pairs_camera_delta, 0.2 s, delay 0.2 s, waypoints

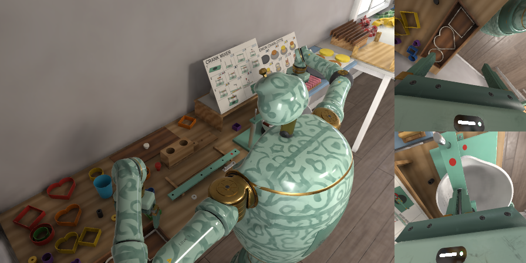R 513 -216 1643, -1 76 64, 67 49 -56, 7. L -182 270 956, 0 77 64, 95 19 -23, 110. Base. Camera 1943, 0 -76 -65

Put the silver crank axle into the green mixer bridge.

R: position x=+0 y=+5 z=+5 rotation rx=+0.1 ry=+0.0 rz=-0.1 grip=-7 | L: position x=+0 y=+0 z=+0 | base forward=+0 left=+0 turn_left=+0.0
